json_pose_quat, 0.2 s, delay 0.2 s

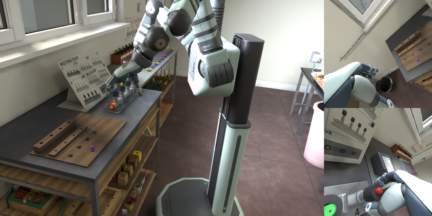R 418 -490 112, -1 0 -100, 27 -96 -1, 44, tips 13 11 105, 20 67 105, 5 67 106, -8 34 55. L 408 353 344, 0 0 -100, -100 0 0, 81, tips 13 10 103, 18 -89 104, 3 -89 105, -11 -90 102. Base. Camera 349 1122 662, -7 -90 -43, -100 6 5
{"right": {"position": [0.418, -0.490, 0.112], "rotation": [0.003, -0.990, -0.138, 0.004], "gripper": 0.044, "thumb": [0.013, 0.011, 0.105], "index": [0.020, 0.067, 0.105], "middle": [0.005, 0.067, 0.106], "ring": [-0.008, 0.034, 0.055]}, "left": {"position": [0.408, 0.353, 0.344], "rotation": [0.001, 0.707, -0.707, 0.000], "gripper": 0.081, "thumb": [0.013, 0.010, 0.103], "index": [0.018, -0.089, 0.104], "middle": [0.003, -0.089, 0.105], "ring": [-0.011, -0.090, 0.102]}, "base": [0.000, 0.000, 0.000]}

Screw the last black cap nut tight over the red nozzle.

{"right": {"position": [0.418, -0.492, 0.112], "rotation": [0.002, -0.862, -0.506, 0.003], "thumb": [0.013, 0.010, 0.105], "ring": [-0.008, 0.034, 0.056]}, "left": {"position": [0.407, 0.352, 0.344], "rotation": [0.000, 0.707, -0.707, -0.001]}}
